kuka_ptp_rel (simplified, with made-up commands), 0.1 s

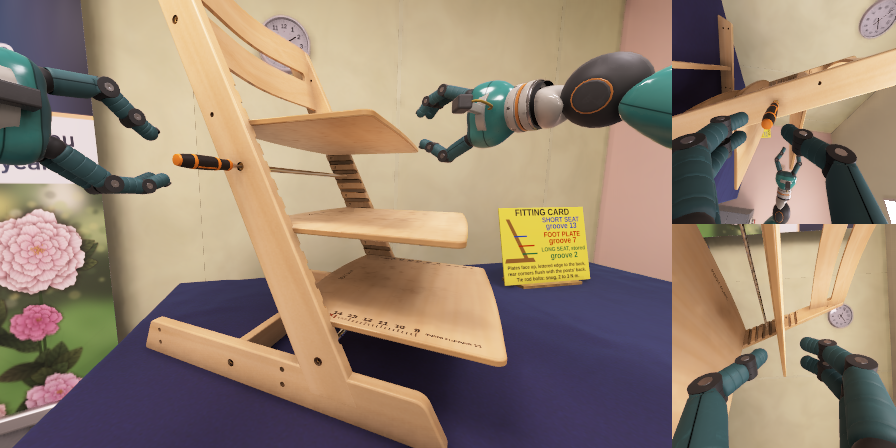R joints 55 52 -22 93 48 -27 18, 697 -208 466, 89 45 2, -1 -1 100, 36, tips 0 -27 145, 12 26 147, -12 26 146. L joints 76 89 -74 129 164 31 116, 547 189 419, 88 -48 -5, 8 5 100, 37, tips 0 6 144, 12 -47 147, -12 -50 147. Torso joints 483. Base. Head -4 8. Camera 201 -7 361, 99 -7 -13, -7 -100 0

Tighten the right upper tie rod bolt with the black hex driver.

R: PTP_REL {A1 0.18, A2 -0.15, A3 -0.05, A4 -0.12, A5 -0.11, A6 -0.09, A7 0.03}
R: GRIP(35.9)
L: GRIP(37.3)
